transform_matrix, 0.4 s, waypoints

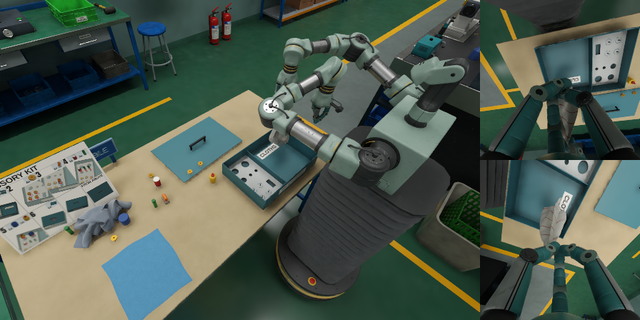R 535 6 360, 0 0 -100, 99 -10 0, 0, tips 0 -8 148, 2 3 145, -7 3 148. L 351 6 360, 1 0 -100, -34 94 0, 10, tips 0 -5 143, 6 15 143, 16 -5 138. Base. Camera -1 855 1062, 43 -47 -77, -69 -72 5
right matrix: 0.104 0.995 0.001 0.535 0.995 -0.104 0.000 0.006 0.000 0.001 -1.000 0.360; gripper: 0.000; thumb: 0.000 -0.008 0.148; index: 0.002 0.003 0.145; middle: -0.007 0.003 0.148
left matrix: -0.940 -0.341 0.007 0.351 -0.341 0.940 -0.002 0.006 -0.006 -0.005 -1.000 0.360; gripper: 0.010; thumb: 0.000 -0.005 0.143; index: 0.006 0.015 0.143; middle: 0.016 -0.005 0.138
base: 0.000 0.000 0.000

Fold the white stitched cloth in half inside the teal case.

right gripper: 0.046; thumb: 0.000 0.024 0.124; index: -0.029 -0.017 0.114; middle: 0.031 -0.018 0.112
left matrix: -0.940 -0.341 0.006 0.351 -0.341 0.940 -0.002 0.006 -0.005 -0.004 -1.000 0.360; gripper: 0.000; thumb: 0.000 0.004 0.147; index: 0.003 -0.002 0.147; middle: -0.003 -0.002 0.147
